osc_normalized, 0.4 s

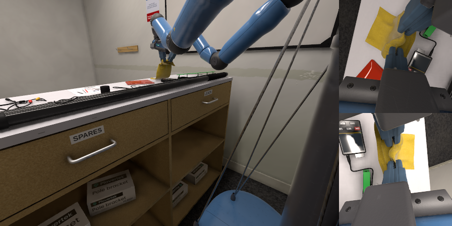R 685 -236 1030, 41 31 -86, 91 -2 42, 4. L 688 -175 1031, 27 -43 -86, -96 -14 -24, 3. Camera -40 567 1041, 64 -69 -34, -74 -67 -2

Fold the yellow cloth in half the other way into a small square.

[-0.077, -0.002, 0.519, -0.029, -0.411, 0.020, 1.00, -0.079, -0.007, 0.517, 0.144, -0.197, -0.108, 1.00]
